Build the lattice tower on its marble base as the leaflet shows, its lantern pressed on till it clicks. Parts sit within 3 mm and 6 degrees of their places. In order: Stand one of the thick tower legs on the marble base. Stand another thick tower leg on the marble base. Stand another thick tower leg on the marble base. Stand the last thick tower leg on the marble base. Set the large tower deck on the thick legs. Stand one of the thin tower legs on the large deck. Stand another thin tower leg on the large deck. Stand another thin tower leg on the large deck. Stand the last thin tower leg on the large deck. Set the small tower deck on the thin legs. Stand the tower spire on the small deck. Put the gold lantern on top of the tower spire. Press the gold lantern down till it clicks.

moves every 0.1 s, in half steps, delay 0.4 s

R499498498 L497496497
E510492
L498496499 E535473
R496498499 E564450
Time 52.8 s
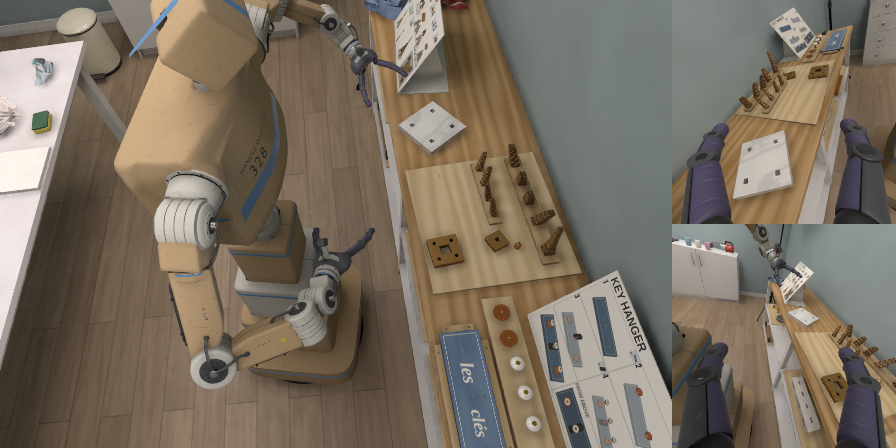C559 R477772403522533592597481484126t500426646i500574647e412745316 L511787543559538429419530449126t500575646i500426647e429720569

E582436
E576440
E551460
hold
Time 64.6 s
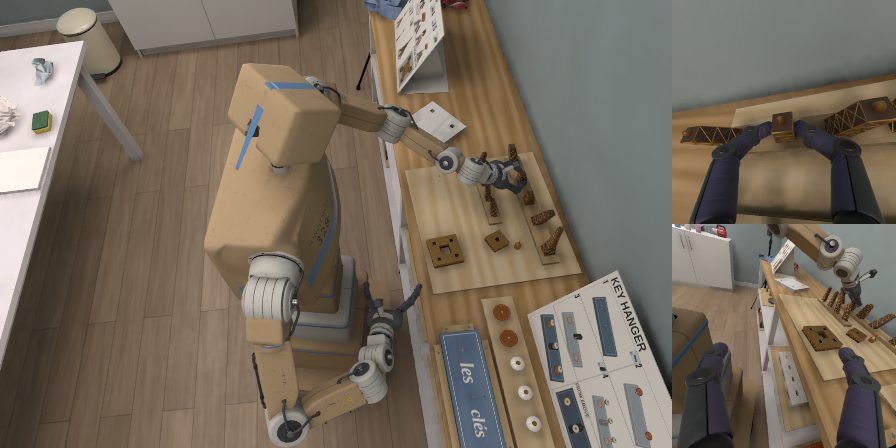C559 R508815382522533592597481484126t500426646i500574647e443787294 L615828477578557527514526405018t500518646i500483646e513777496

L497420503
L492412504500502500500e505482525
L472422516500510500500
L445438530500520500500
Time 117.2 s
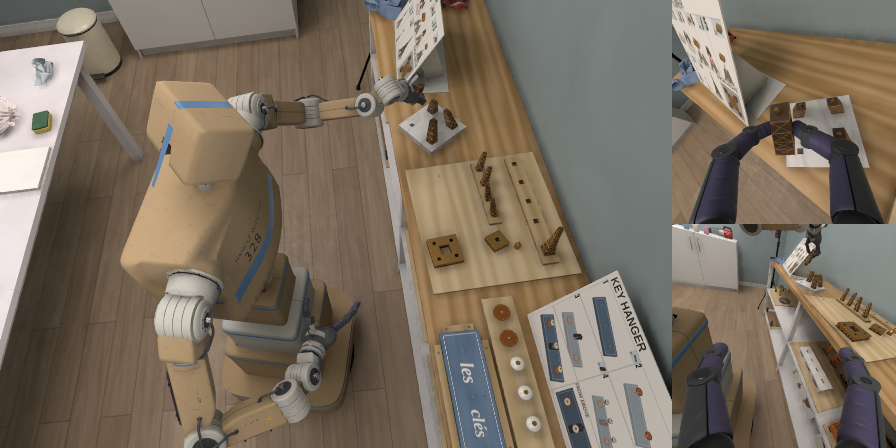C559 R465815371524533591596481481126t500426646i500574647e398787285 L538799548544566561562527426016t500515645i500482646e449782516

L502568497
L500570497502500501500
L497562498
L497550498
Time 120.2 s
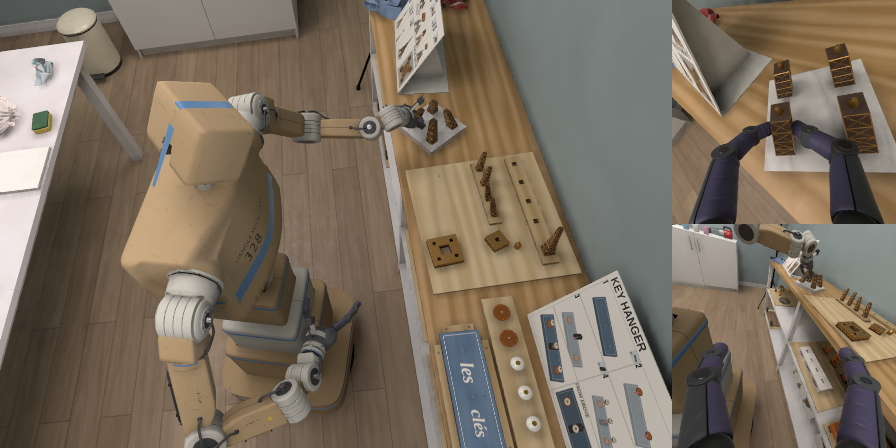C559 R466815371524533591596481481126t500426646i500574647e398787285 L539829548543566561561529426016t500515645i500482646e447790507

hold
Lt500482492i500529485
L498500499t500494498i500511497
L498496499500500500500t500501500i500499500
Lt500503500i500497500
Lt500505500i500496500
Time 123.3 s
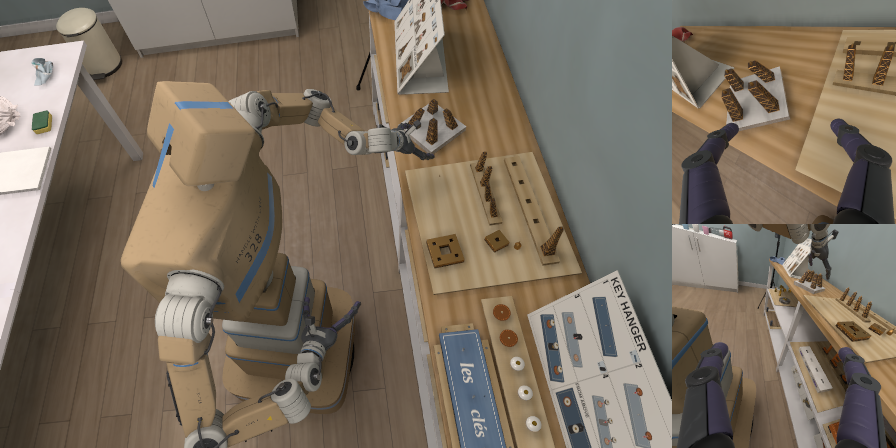C559 R466815371524533591596481481126t500426646i500574647e399787285 L536811499557567548549519415109t500563646i500438647e456777516

L499508389491514496500
L498508390492514497500
L498508390492514497500
L499508392494514495500
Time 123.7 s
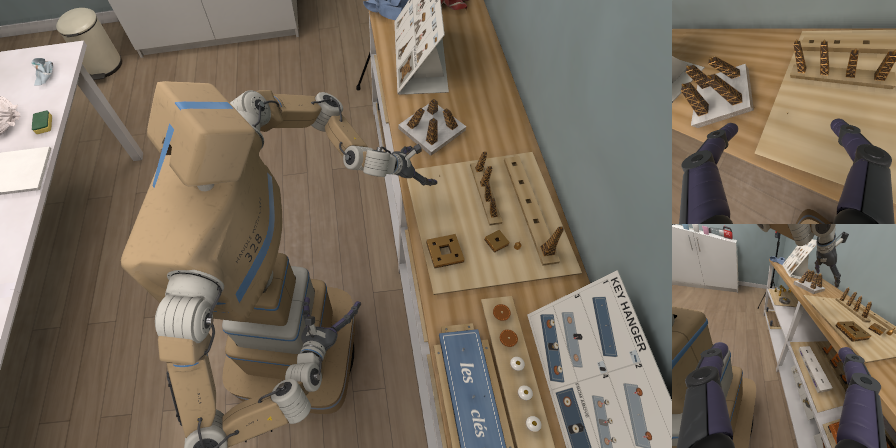C559 R466815371524533591596481481126t500426646i500574647e398787285 L537814476563567539541514410110t500564646i500437647e464776508

L499508392492514494500
L498508393491514496500
L498508390491514496500
L498508393494514495500
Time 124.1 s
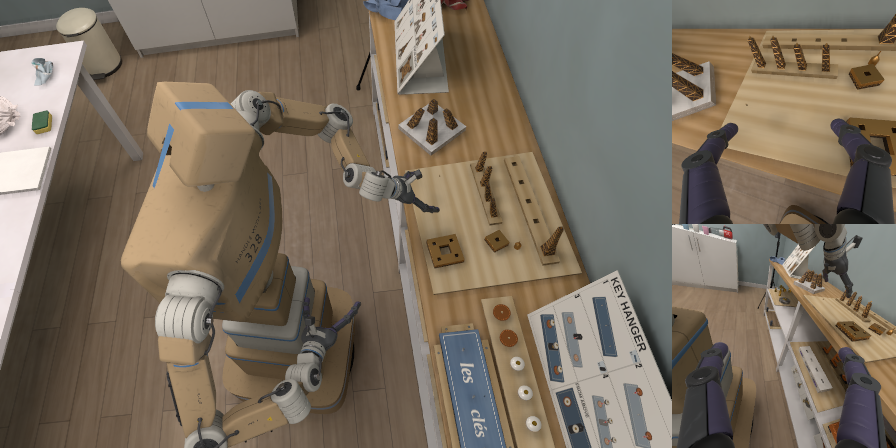C559 R466815371524533591596481481126t500426646i500574647e398787285 L538816453569566530533509406110t500564646i500437647e471777496

L499506409494512495500
L498504426495510496500
L499502459497506498500
hold
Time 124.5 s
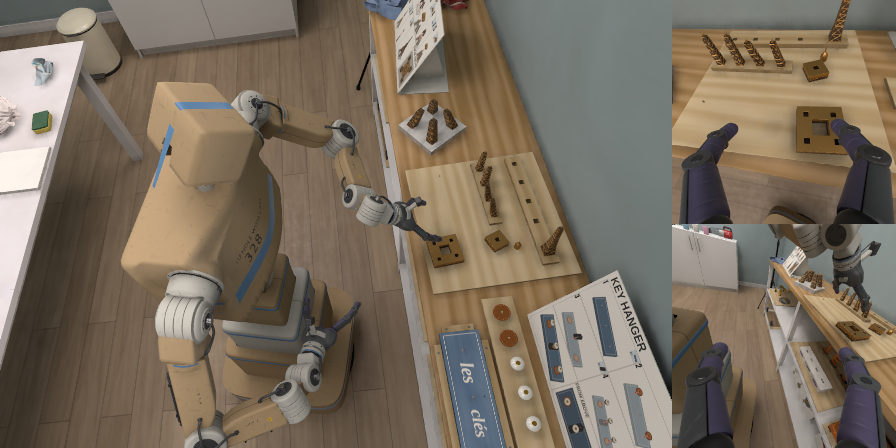C559 R466815371524533591596481481126t500426646i500574647e398787285 L538818430573565520524503403110t500564646i500437647e474778481

L498498503497502500500
hold
hold
hold
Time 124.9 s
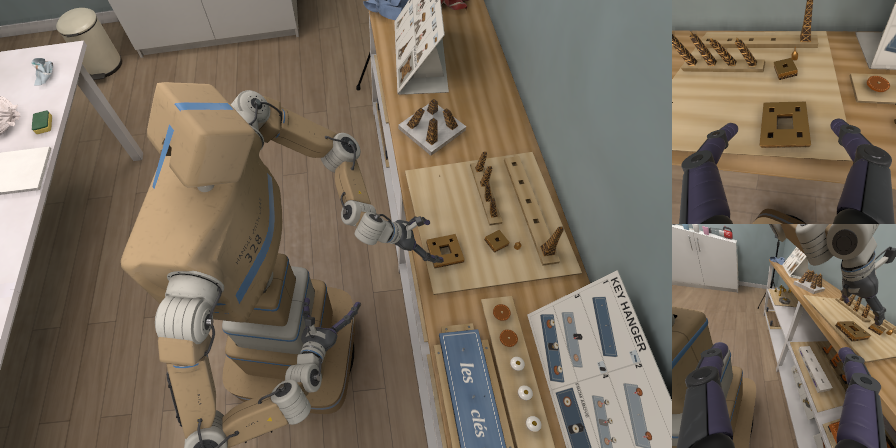C559 R466815371524533591596481481126t500426646i500574647e398787285 L539819419575564516520501402110t500564646i500437647e474779473

hold
hold
L499498504
hold
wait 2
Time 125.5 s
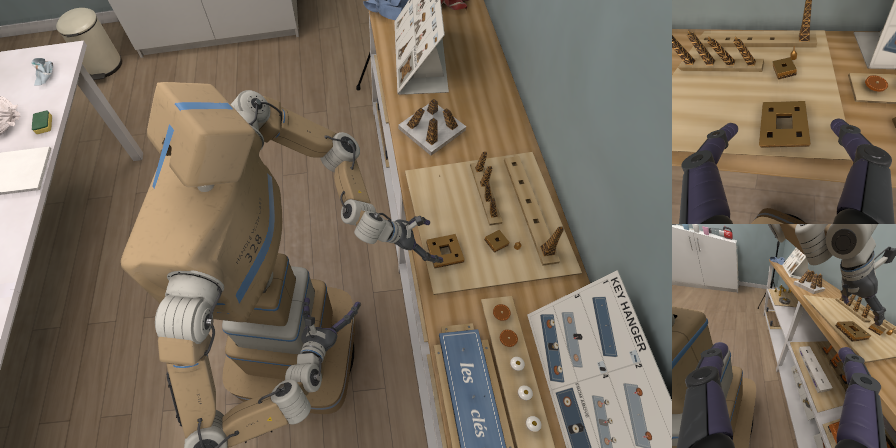C559 R466815371524533591596481481126t500426646i500574647e398787285 L539819419575564515519500402110t500564646i500437647e474779474

L505522504
L514546505500502500500
L522560507e470532477
L528562509
L530556510
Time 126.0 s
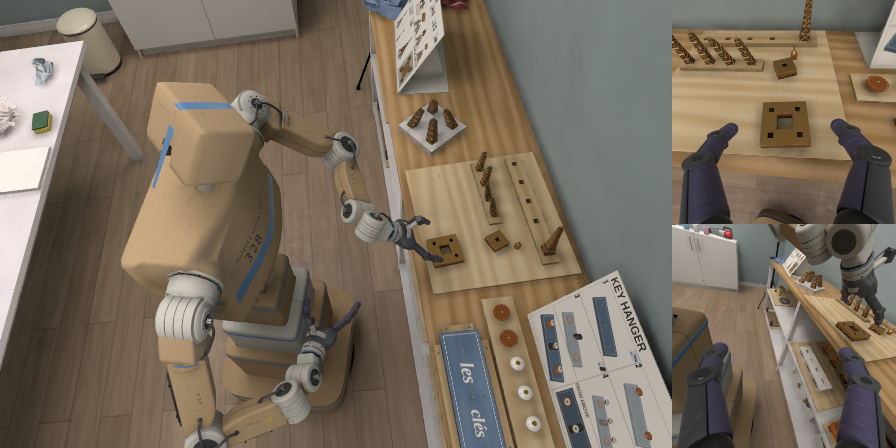C559 R466815371524533591596481481126t500426646i500574647e398787285 L539820419575564515519500402110t500564646i500437647e473780473

L527548508
L520534507
L514524505
L506512505
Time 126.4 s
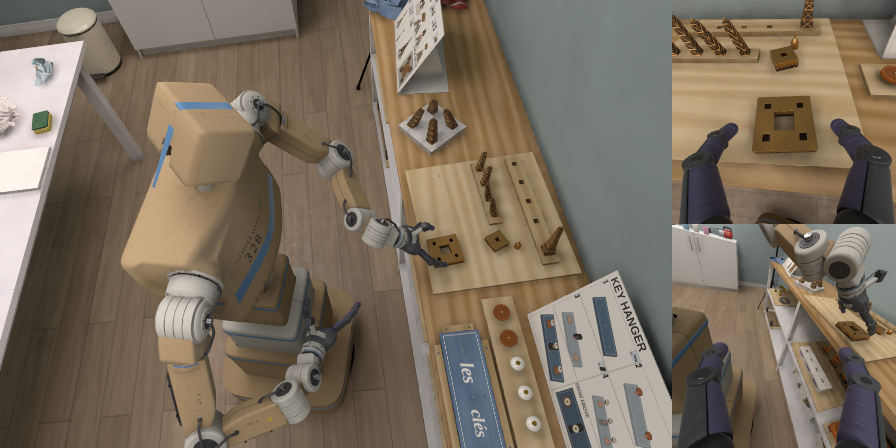C559 R466815371524533591596481481126t500426646i500574647e398787285 L545833421575565514519500402110t500564646i500437647e468786468

hold
hold
hold
Lt500495500i500505500
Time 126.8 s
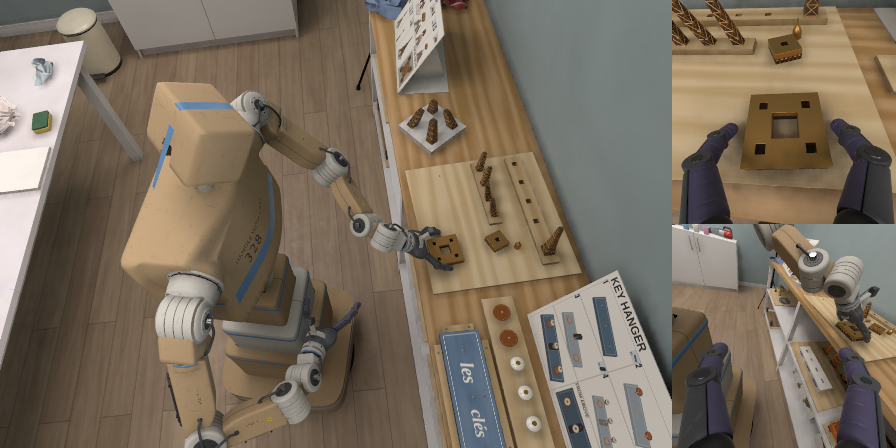C559 R466815371524533591596481481126t500426646i500574647e398787285 L549840422575564514519500402110t500563646i500437647e466787465

hold
Lt500495500i500505500
Li500505500
Li500505500
Lt500503500i500505500
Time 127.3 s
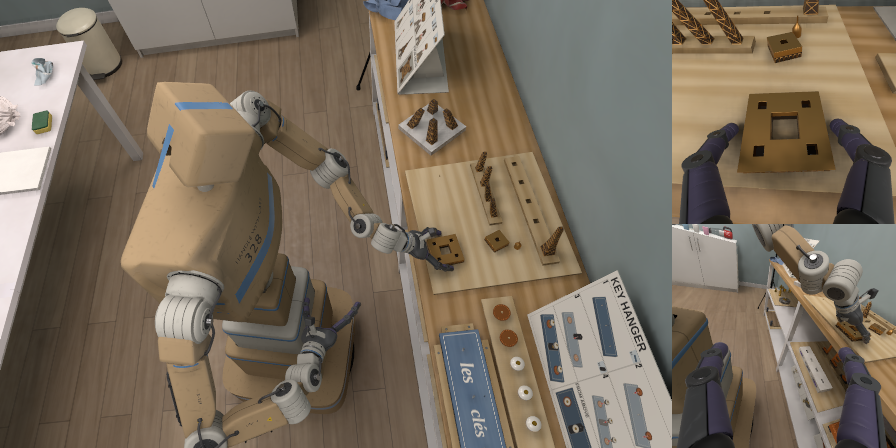C559 R466815371524533591596481481126t500426646i500574647e398787285 L549840422575564514518500402103t500560646i500440647e466787466

Li500505500
Li500505500
Li500505500
Lt500496500i500502500
Lt500489501i500512501
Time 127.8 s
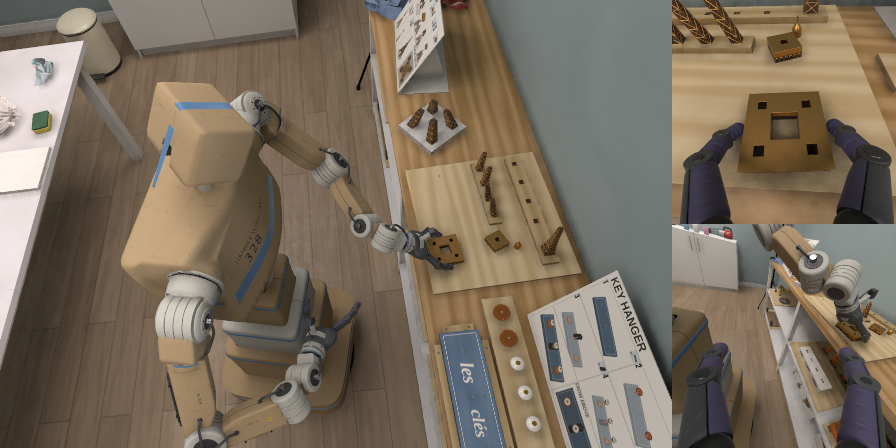C559 R466815371524533591596481481126t500426646i500574647e398787285 L549840422575564514518500402096t500560646i500448646e466787466

Lt500479500i500526498
Lt500471498i500541492
Lt500470498i500542491
L499486502t500468496i500545489
L499468502
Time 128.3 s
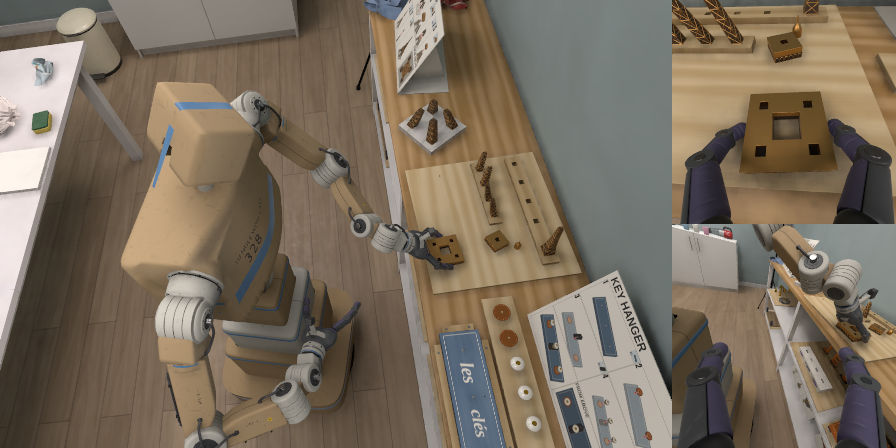C559 R466815371524533591596481481126t500426646i500574647e398787285 L549840422575564514518500402088t500556647i500451647e466787466

L498444506
L498424513t500469497
L501426538500496500500
L502448574500490500500
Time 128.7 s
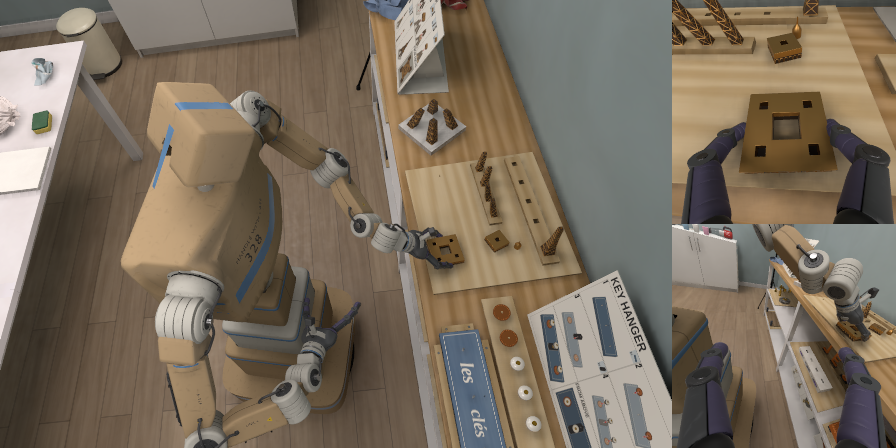C559 R466815371524533591596481481126t500426646i500574647e398787285 L549838421575564514518500402085t500554646i500452647e467787466

L502468600501488498500
L501476611501488498500
L501478614500486500500
L503480612500486500500
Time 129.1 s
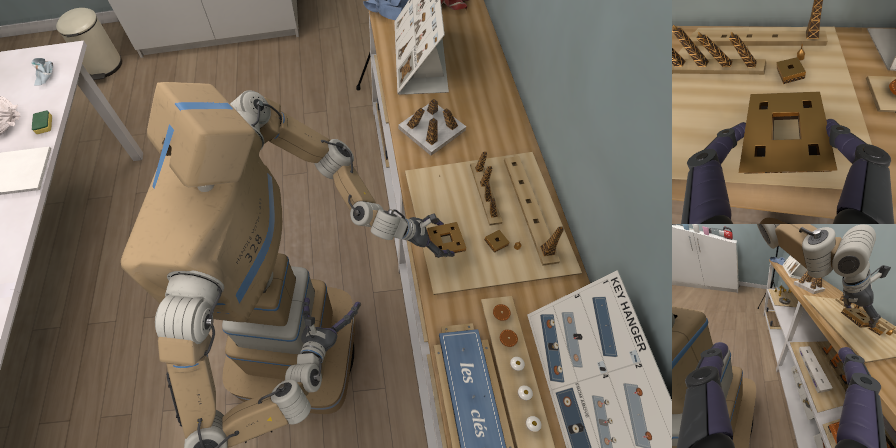C559 R466815371524533591596481481126t500426646i500574647e398787285 L549825429575565516521500402085t500554646i500452647e469784476

L502478610500486500500
L502478610501486498500
L502478610501488498500e469502551
L502478610500488500500
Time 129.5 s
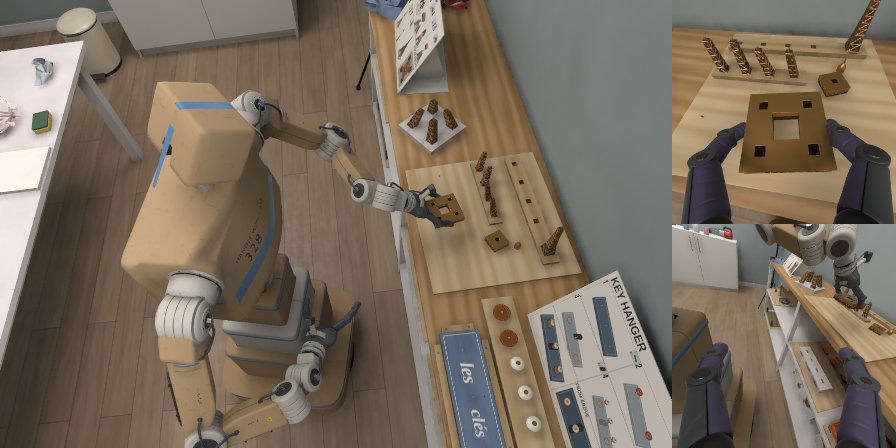C559 R466815371524533591596481481126t500426646i500574647e398787285 L550821453573564522530500404085t500554646i500452647e466785491

L501480608500486500500
L501480608501486498500
L502478610501488498500
L502478610500488500500
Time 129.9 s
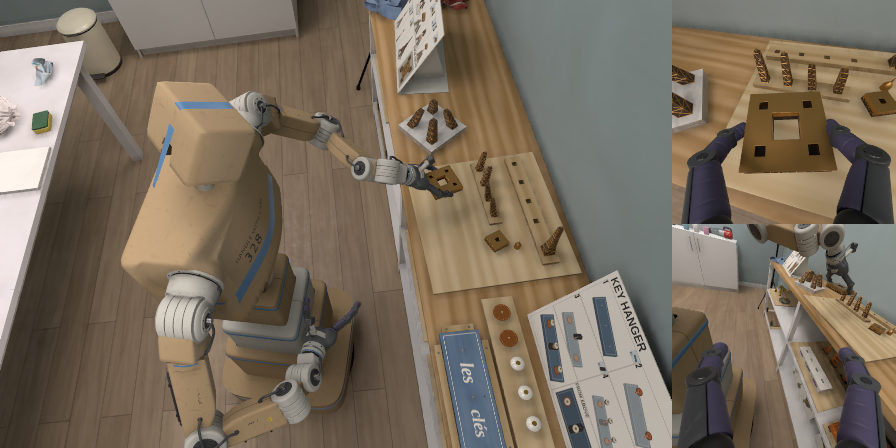C559 R466815371524533591596481481126t500426646i500574647e398787285 L550816476571565529538500408085t500554646i500452647e458786502

L502478607500486500500
L502478610501486498500e490502507
L501476608501486498500
L501476611501486498500
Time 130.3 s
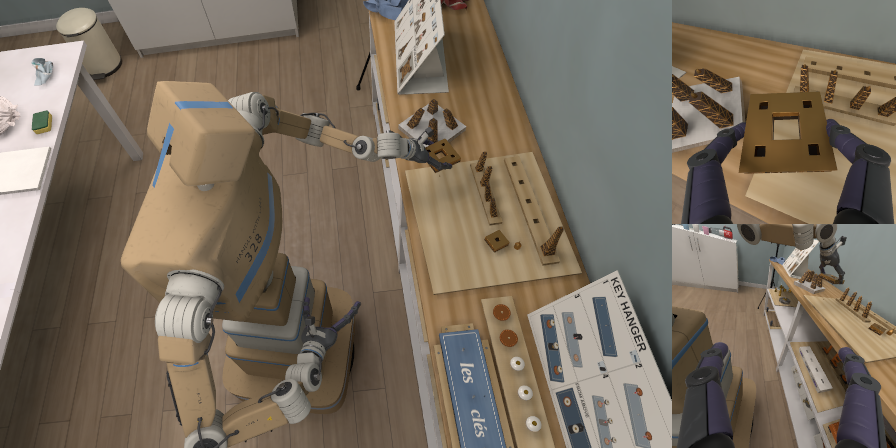C559 R466815371524533591596481481126t500426646i500574647e398787285 L551813499568565535546500411085t500554646i500452647e450790504

L502478607501488498500
L502476607503488500500
L501478601500488500500
L500480586500488500500
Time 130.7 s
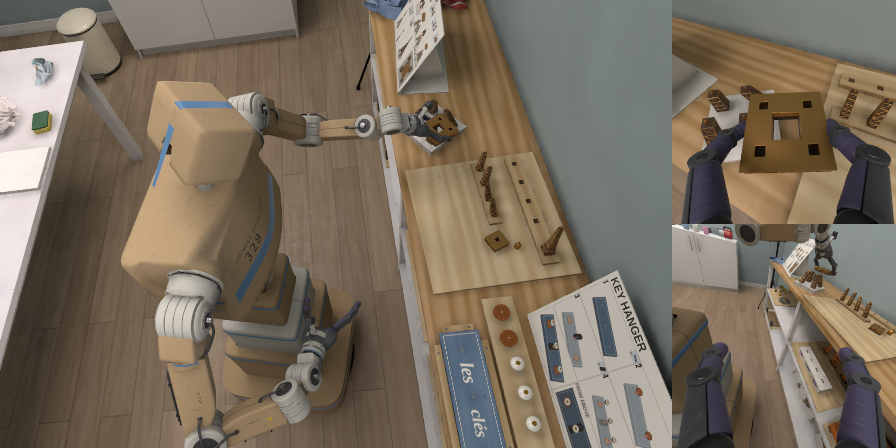C559 R466815371524533591596481481126t500426646i500574647e398787285 L551809523564565541554499416085t500554646i500452647e449790505

L499484557
L498488526e505490514
L496492505501498498500
L497494498
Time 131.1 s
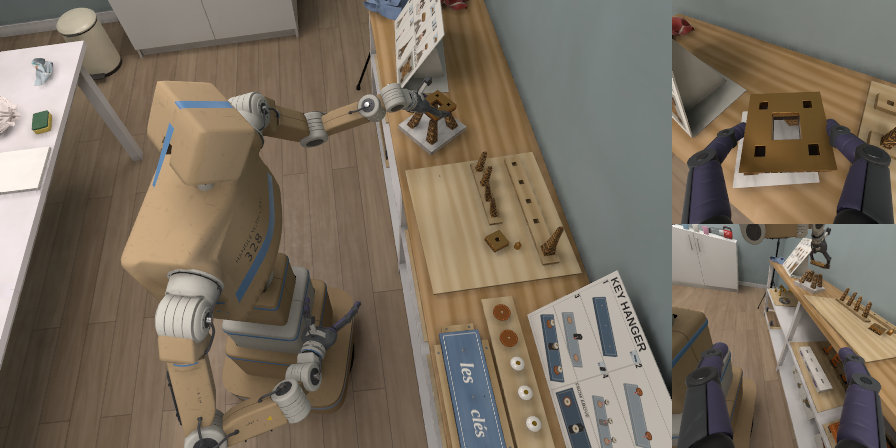C559 R466815371524533591596481481126t500426646i500574647e398787285 L552806544560565546561500421085t500554646i500452647e452788505

hold
L497506498
L497528498
L495542496
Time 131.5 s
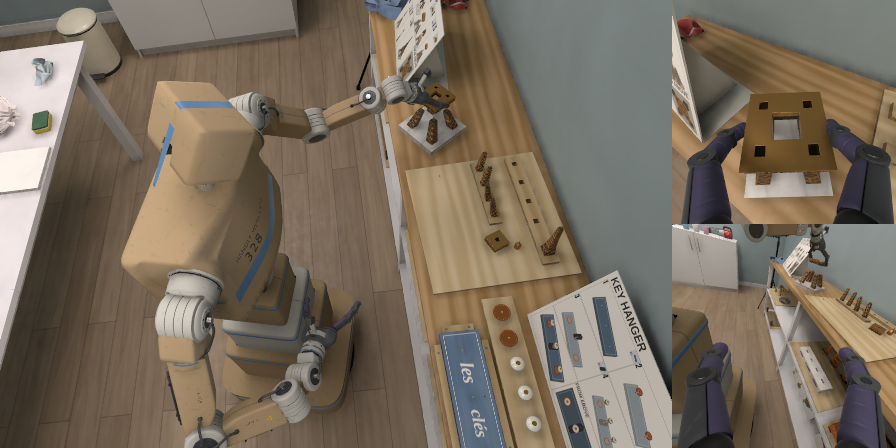C559 R466815371524533591596481481126t500426646i500574647e398787285 L552805547560564548562500422085t500554646i500452647e452787507

L494540498
L497528498
hold
hold
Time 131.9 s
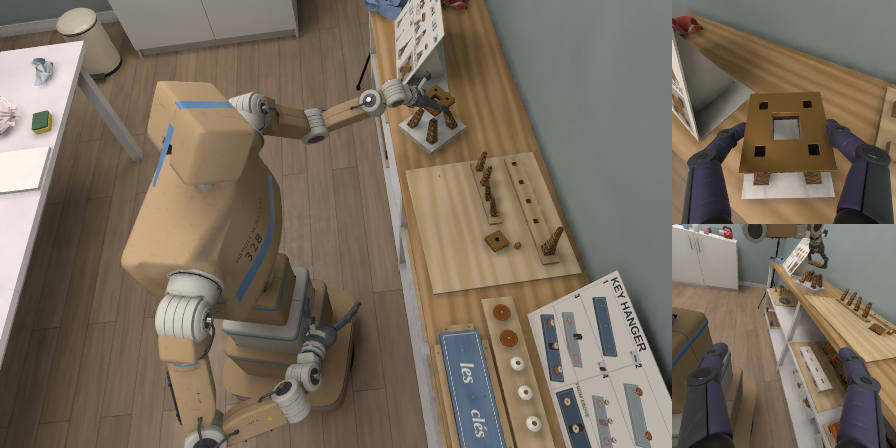C559 R466815371524533591596481481126t500426646i500574647e398787285 L552811547560564548563500422085t500554646i500452647e451788507

hold
hold
hold
L495494496
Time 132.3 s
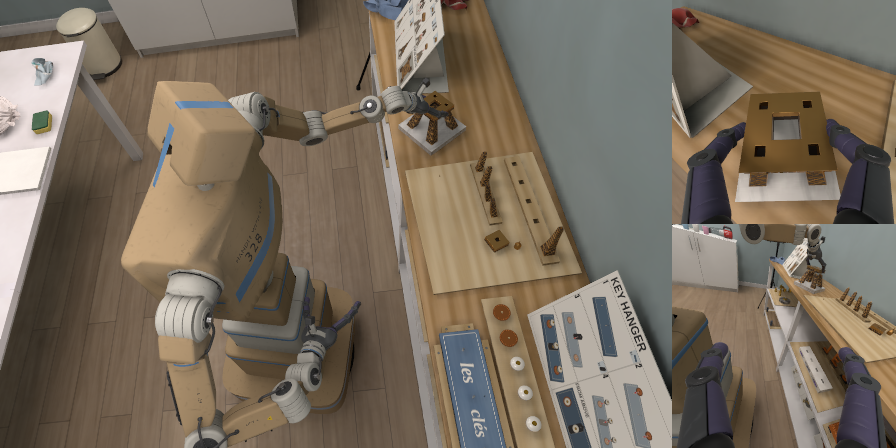C559 R466815371524533591596481481126t500426646i500574647e398787285 L551815547560564548562500422085t500554646i500452647e450789506

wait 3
L498496499
L497498500
L497500500
L497504500
L497506498
L497506498
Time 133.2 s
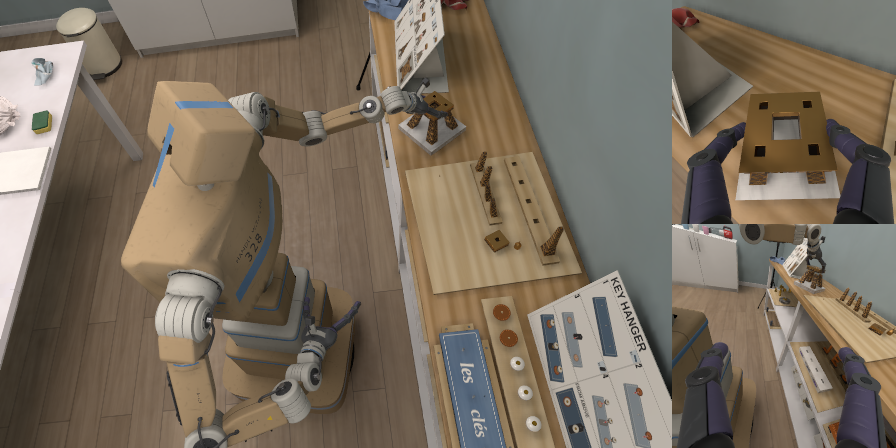C559 R466815371524533591596481481126t500426646i500574647e398787285 L551815547560564548562500422085t500554646i500452647e450789506

L498506499
L498506499
L497504498
hold
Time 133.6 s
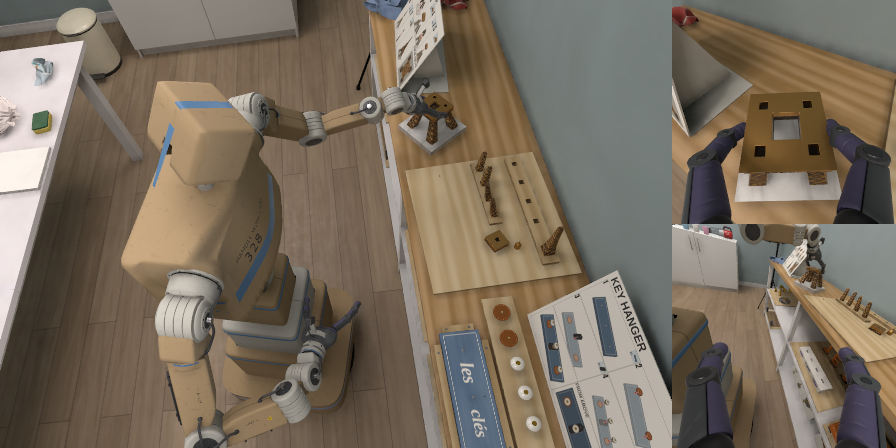C559 R466815371524533591596481481126t500426646i500574647e398787285 L551817547560564548562500422085t500554646i500452647e450789506

hold
hold
L498498499t500484500i500524498
L498494499t500501500i500500501
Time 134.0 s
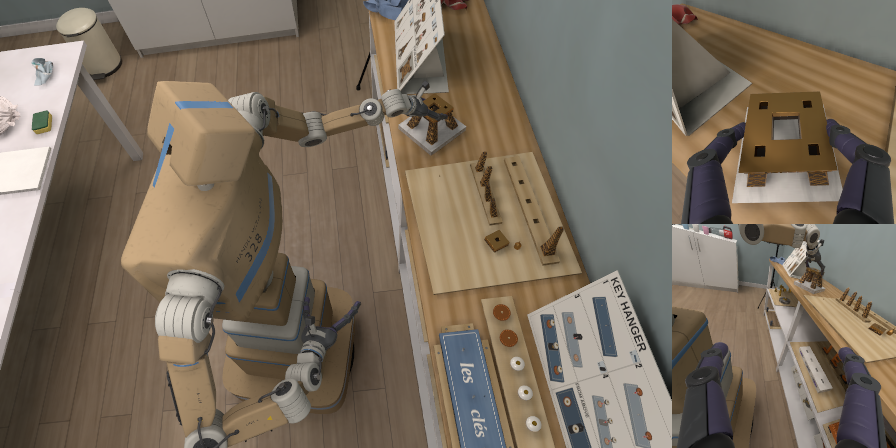C559 R466815371524533591596481481126t500426646i500574647e398787285 L551818547560564548562500422085t500554646i500452647e450789506

Lt500502500i500498500
Lt500504500i500496500
L498494499501500498500t500508500i500490500
Lt500510499i500485499
Lt500506500i500490500
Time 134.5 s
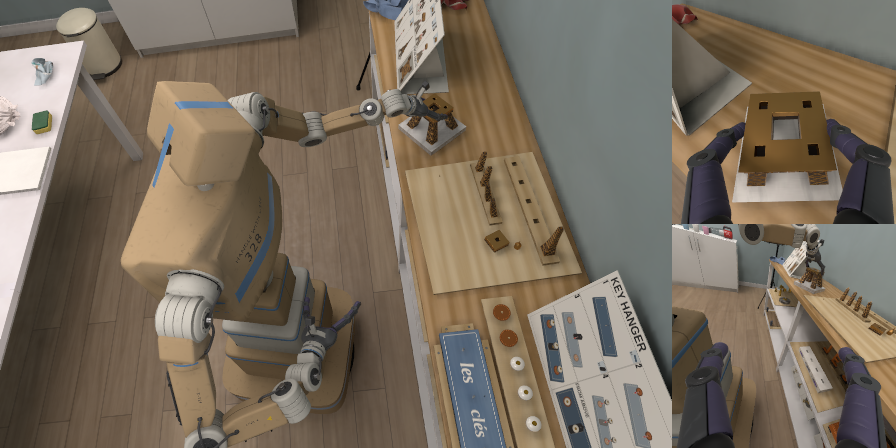C559 R466815371524533591596481481126t500426646i500574647e399787285 L551818547560564548562500422089t500556646i500450647e450789506

L496494499t500501500
L489482494
L482468487i500501500
L475452481
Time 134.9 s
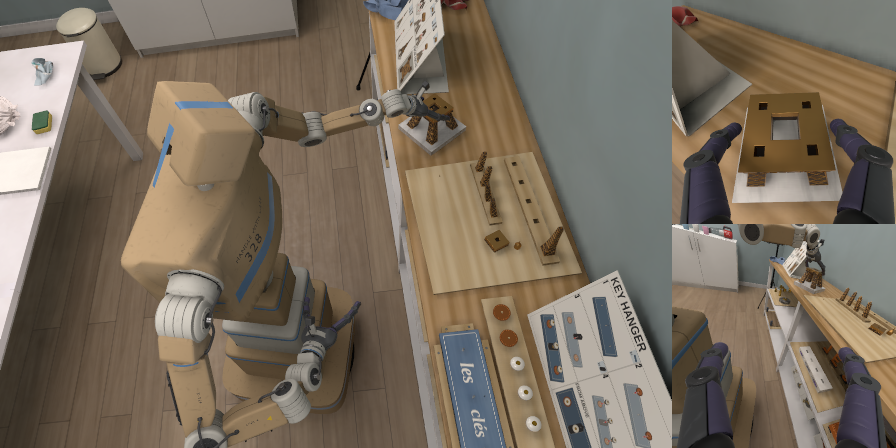C559 R466815371524533591596481481126t500426646i500574647e398787285 L551818547560564548562500422111t500565646i500437647e450789506

L473444479
L481440485
L490448493
L497468498
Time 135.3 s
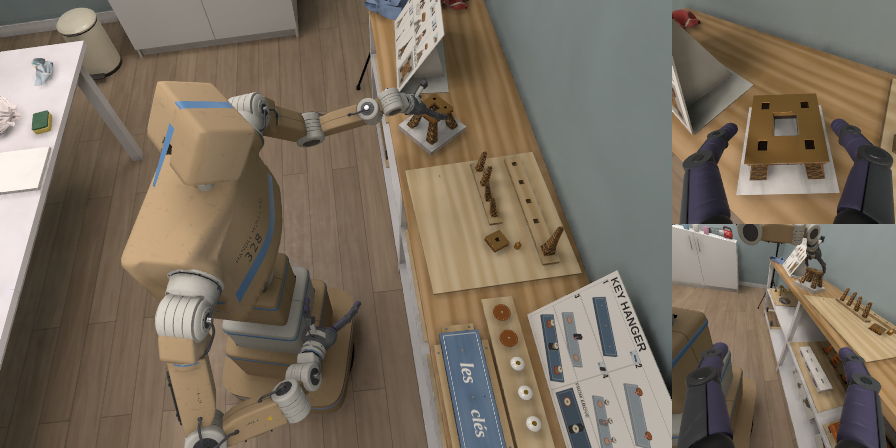C559 R466815371524533591596481481126t500426646i500574647e398787285 L548812544560564548562500422110t500564646i500437647e447790506

L497486500
L497494500
hold
L498496496t500494500i500505500
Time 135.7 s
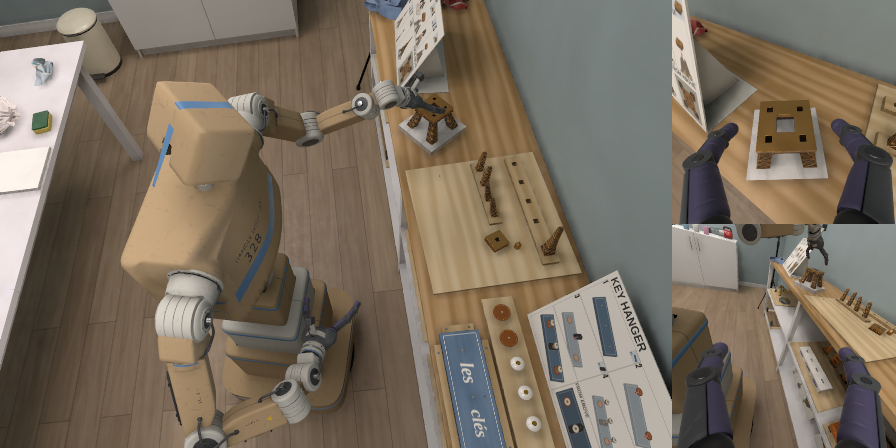C559 R466815371524533591596481481126t500426646i500574647e399787285 L546803542560564548562500422110t500564646i500437647e448790507

L500498483501510498500t500488500i500511500e494504495
L501502466504522498500i500511500e489516482
L502504451506530499500t500492500i500511500
L502506444506534499500t500495500i500511500
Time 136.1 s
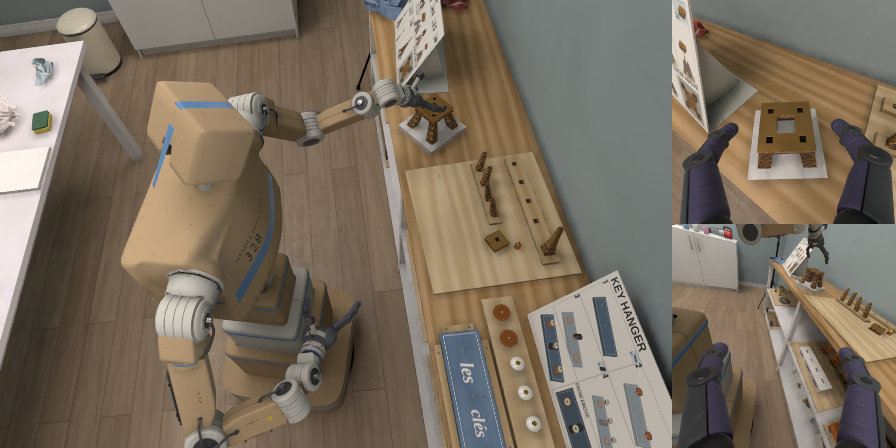C559 R466815371524533591596481481126t500426646i500574647e399787285 L546802542560564548562500422108t500563646i500438647e448790507

L505506441505538496500t500496500i500511500
L504506438505538496500t500495500i500512500
L504506438507538498500t500493500i500512500e503514452
L505506441507538498500t500492500i500512500e510506460
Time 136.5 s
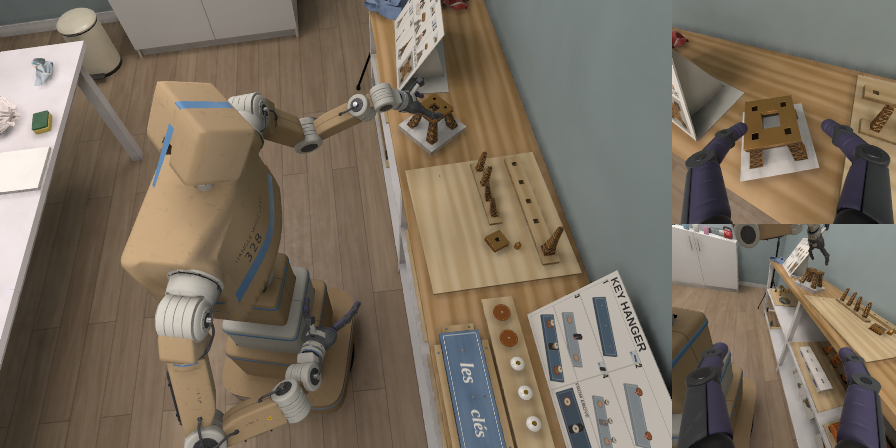C559 R466815371524533591596481481126t500426646i500574647e399787285 L547803533569562538546503411082t500551646i500452647e445794500

L506506442505538496500t500492500i500512500e515502464
L506506439504540498500t500489500i500512500e520498470
L506506439506540499500t500488500i500506500
L506506439506538499500t500488500i500506500
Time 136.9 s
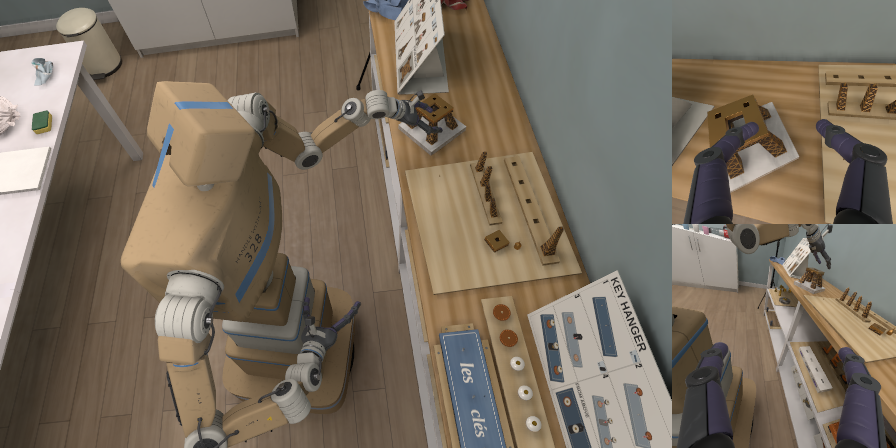C559 R466815371524533591596481481126t500426646i500574647e399787285 L549805520578559520520507402061t500543646i500466647e445798490

L506506442504538498500t500492500i500501499
L506506442504538498500t500495499i500513497
L506506442504538498500t500496500i500501500
L508506440507540498500t500493498i500510497
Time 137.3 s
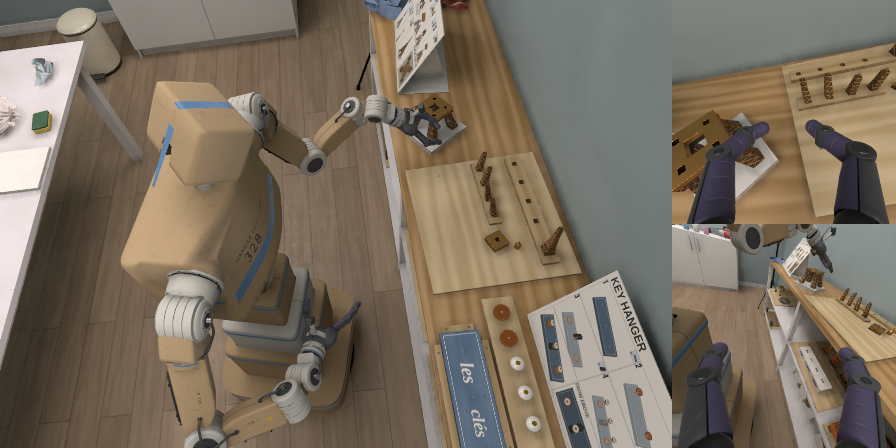C559 R466815371524533591596481481126t500426646i500574647e399787285 L551807506582557500493511401038t500530646i500476647e449797485

L508504443507538498500t500485496i500518493
L506504442504538498500t500500501i500496501
L506504449504534498500t500504502
L504502458504528498500e517484520
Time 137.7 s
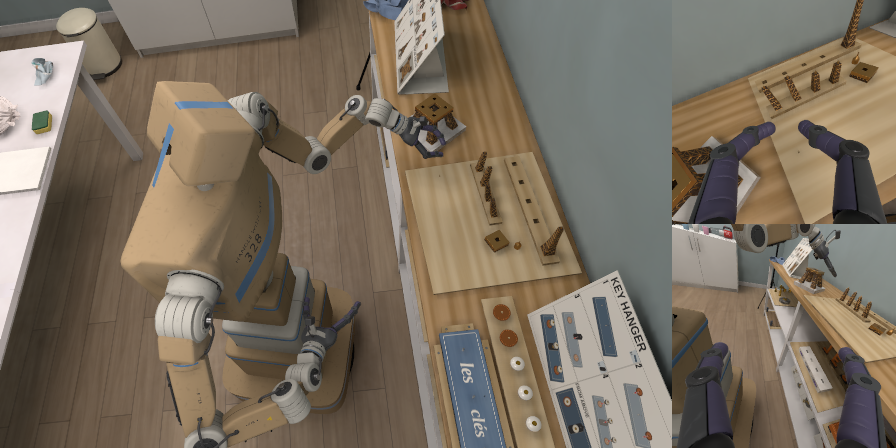C559 R466815371524533591596481481126t500426646i500574647e398787285 L552809493580557480466516407024t500523645i500482646e452795487

L500500477503516500500e510488517
Le504494511
hold
hold
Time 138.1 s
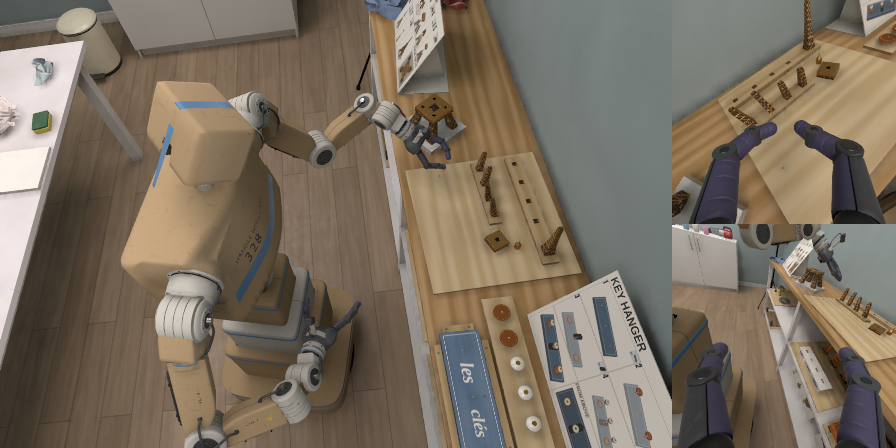C559 R466815371524533591596481481126t500426646i500574647e398787285 L554810482574556464446520418025t500522646i500480646e456792490

hold
hold
L500498500
hold
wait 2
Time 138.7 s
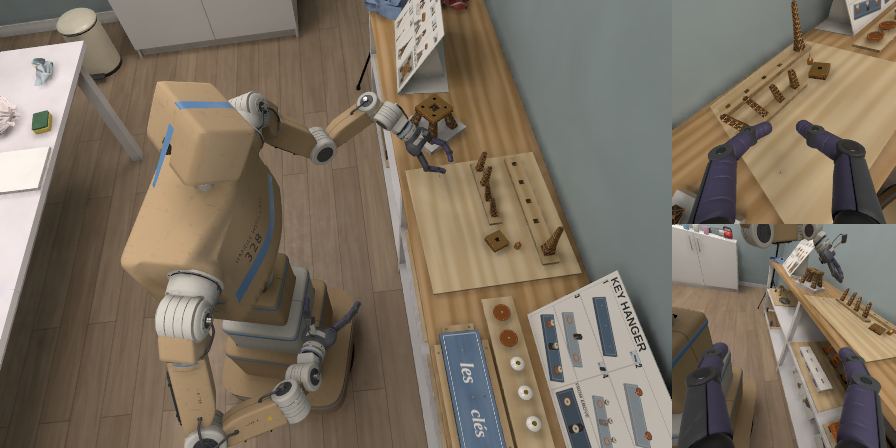C559 R466815371524533591596481481126t500426646i500574647e398787285 L554811481573557462443520420027t500522646i500478646e457792491

B499501499
B497506494
B495513488
B493519481
B491526474
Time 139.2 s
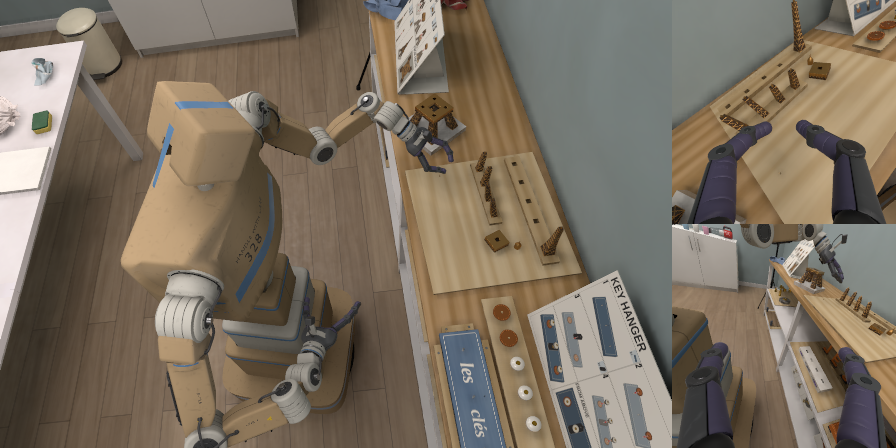C559 R466815371524533591596481481126t500426646i500574647e398787285 L554811481573557462443520420027t500522646i500478646e457792491

B489532468
B487538462
B484544456
B483548453
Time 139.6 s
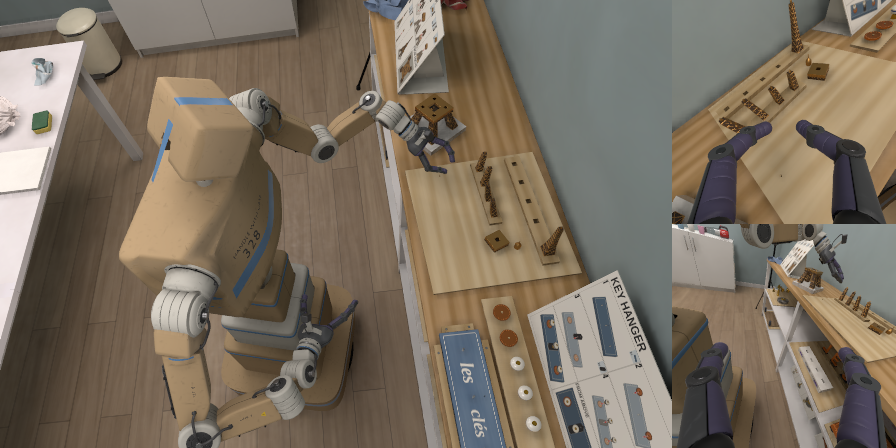C559 R463815375528533590595481477126t500426646i500574647e390787294 L556811481571557459440520423027t500522646i500478646e459792496

B482552449
B481557445
B481560441
B481561440
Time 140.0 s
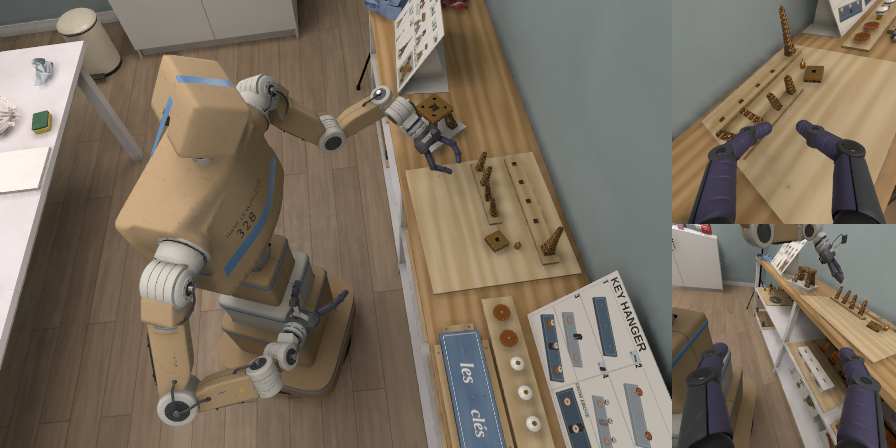C559 R456815386539533586592481466126t500426646i500574647e373787315 L561811480566557451431520430027t500522646i500478646e467792507

B480562439
B479562439
B480561440
B480560441
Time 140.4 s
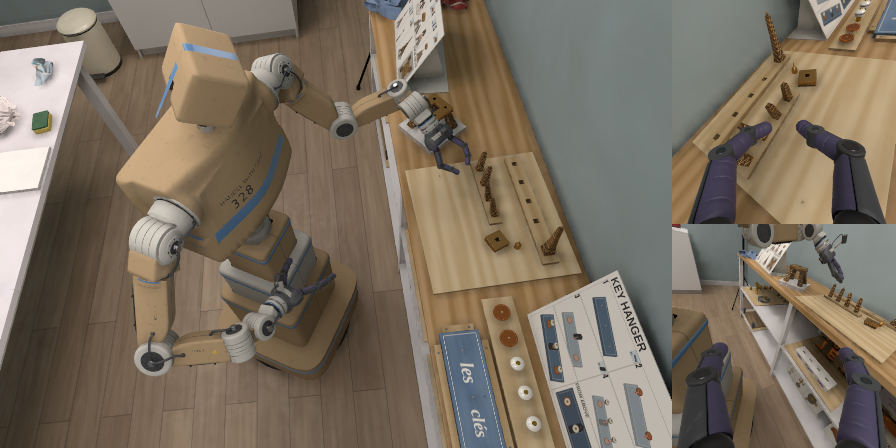C559 R448815402552533579585481451126t500426646i500574647e355787347 L568811478557557441421520442027t500522646i500478646e480792520

B481559443
B481556445
B482552448
B484548452
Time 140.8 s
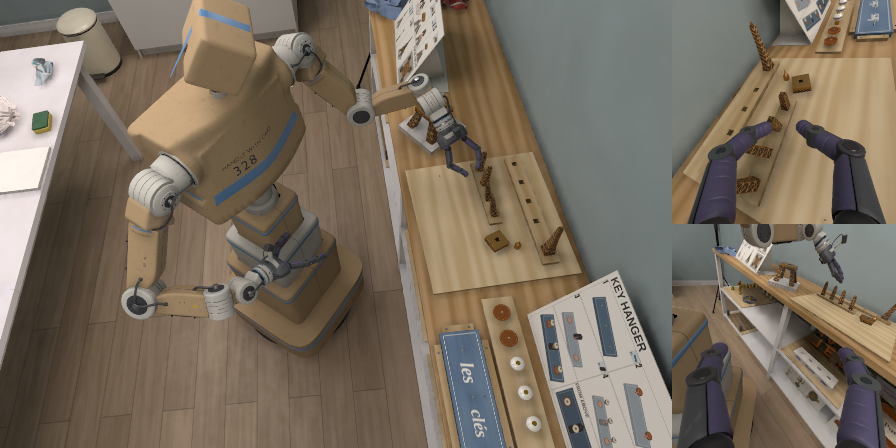C559 R443815421565533568575481437126t500426646i500574647e342787383 L574811475546557432412520457027t500522646i500478646e496792532

B486543458
B487538463
B488532469
B491525475
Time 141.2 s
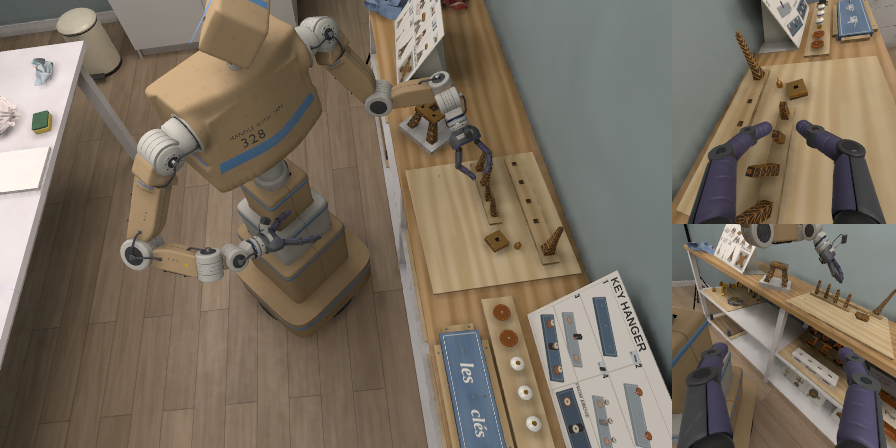C559 R442815439575533557564481426126t500426646i500574647e336787415 L580811471534557425406520472027t500522646i500478646e510792539

B494518482
B496511489
hold
hold
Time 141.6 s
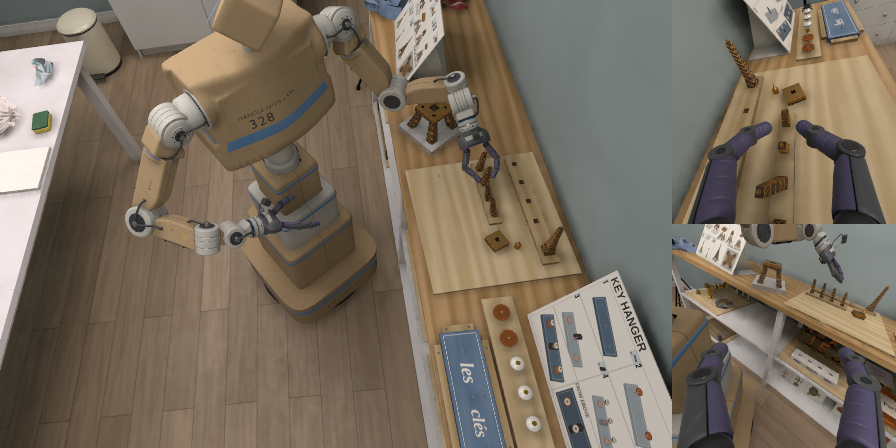C559 R443815450581533549556481420126t500426646i500574647e335787435 L583811468527557422404520481027t500522646i500478646e520792543

hold
hold
L500502502
L505522493
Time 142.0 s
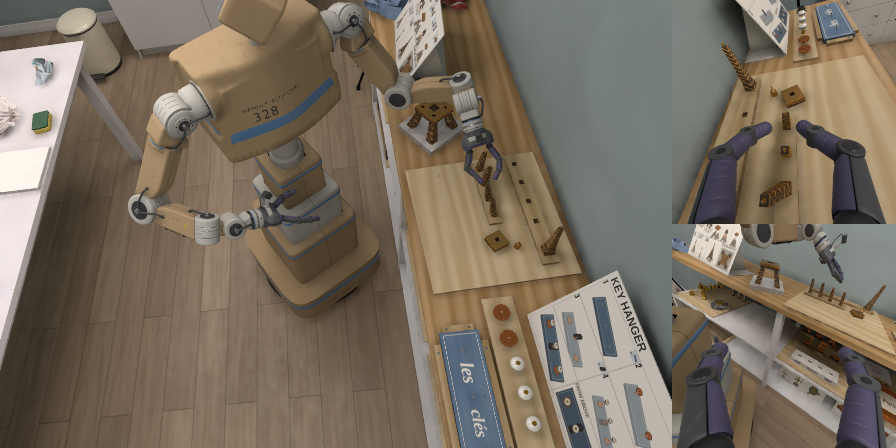C559 R443815453582533547554481418126t500426646i500574647e335787440 L584811467524557421403520484027t500522646i500478646e522792543

L510546482500502500500
R498498500 L514562470
L517566463500502500500
L515562462
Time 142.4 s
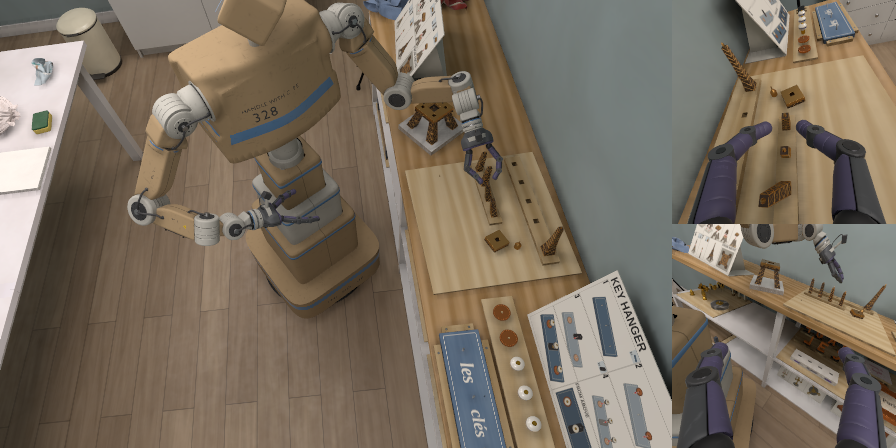C559 R443815453582533547554481418126t500426646i500574647e335787440 L584812466525557421403520484027t500522646i500478646e522792543

L513550466
L510536472500498498500
L507522481
L503512490
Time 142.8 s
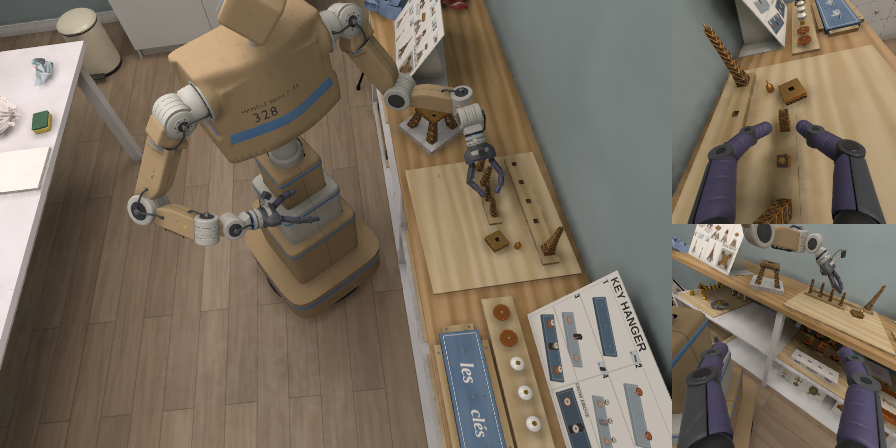C559 R443815452582533547554481418126t500426646i500574647e335787440 L587825460522557421403519486028t500522646i500478647e523790541

hold
hold
hold
Lt500495500i500505500
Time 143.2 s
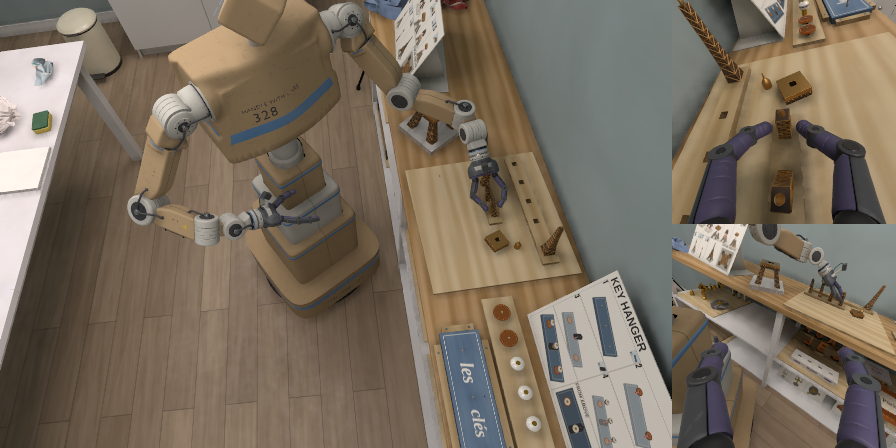C559 R443815452582533547554481418126t500426646i500574647e335787440 L590832454523557421403519485028t500522646i500478647e525787538

hold
Lt500495500i500505500
Lt500495500i500505500
Lt500495500i500505500
Lt500495500i500505500
